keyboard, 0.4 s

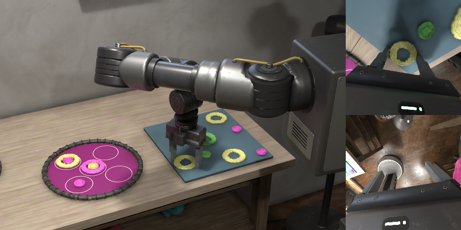R 708 683 1657, 0 100 0, 96 0 29, 110. L 34 987 1387, 0 100 0, 86 0 -51, 73. Camera 1010, 0 51 86, 100 1 0

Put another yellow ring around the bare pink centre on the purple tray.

L> x3
